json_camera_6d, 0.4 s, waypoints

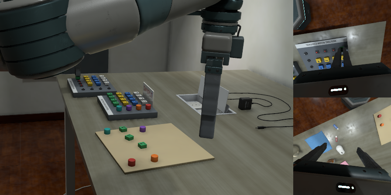R 120 38 719, -5 95 31, 21 -29 93, 128. L -342 -122 1863, -5 95 31, -31 -31 90, 8. Base. Camera 534, 5 -95 -31
{"right": {"position": [0.120, 0.038, 0.719], "rotation": [-0.975, -0.116, 0.188, 0.214, -0.291, 0.932], "gripper": 0.128}, "left": {"position": [-0.342, -0.122, 1.863], "rotation": [-0.950, 0.046, -0.307, -0.306, -0.308, 0.901], "gripper": 0.008}, "base": [0.000, 0.000, 0.000]}

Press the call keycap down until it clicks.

{"right": {"position": [0.120, 0.039, 0.718], "rotation": [-0.975, -0.115, 0.188, 0.214, -0.291, 0.932], "gripper": 0.128}, "left": {"position": [-0.343, -0.108, 1.867], "rotation": [-0.950, 0.046, -0.307, -0.306, -0.308, 0.901], "gripper": 0.009}, "base": [0.000, 0.000, 0.000]}
